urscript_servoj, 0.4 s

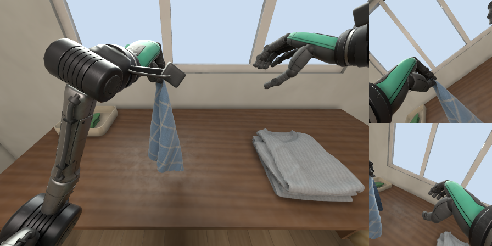R joints -5 105 27 123 91 -29 45, 500 -200 1247, 37 47 -80, 87 12 48, 52, tips 15 13 124, 21 81 125, 4 81 125, -12 81 121, -28 82 110. L joints 47 14 -26 132 5 -89 26, 509 62 1234, 65 -14 -75, -73 15 -67, 0, tips 15 -40 124, 23 -49 125, 5 -48 126, -13 -47 121, -28 -48 109. Torso joints 298. Base. Head 0 32. Camera 122 0 1369, 81 0 -59, 0 -100 0
servoj([-0.0899, 1.8270, 0.4752, 2.1483, 1.5907, -0.5024, 0.7786]) # right
rq_move(116) # right
set_thumb([0.015, 0.013, 0.124]) # right
set_index([0.021, 0.081, 0.125]) # right
set_middle([0.004, 0.081, 0.125]) # right
set_ring([-0.012, 0.081, 0.121]) # right
set_little([-0.028, 0.082, 0.110]) # right
servoj([0.8248, 0.2357, -0.4510, 2.2970, 0.0953, -1.5482, 0.4575]) # left
rq_move(255) # left
set_thumb([0.015, -0.040, 0.124]) # left
set_index([0.023, -0.049, 0.125]) # left
set_middle([0.005, -0.048, 0.126]) # left
set_ring([-0.013, -0.047, 0.121]) # left
set_little([-0.028, -0.048, 0.109]) # left
set_torso([0.298])
set_base([0.000, 0.000, 0.0000])
set_head([-0.0016, 0.5588])

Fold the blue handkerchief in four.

servoj([-0.0956, 1.8294, 0.4760, 2.1440, 1.6044, -0.5016, 0.7734]) # right
set_index([0.021, 0.080, 0.125]) # right
set_little([-0.028, 0.082, 0.109]) # right
servoj([0.8550, 0.2240, -0.4675, 2.2773, 0.0703, -1.6008, 0.4637]) # left
set_thumb([0.017, -0.056, 0.118]) # left
set_index([0.020, -0.039, 0.121]) # left
set_middle([0.005, -0.043, 0.123]) # left
set_ring([-0.013, -0.046, 0.121]) # left
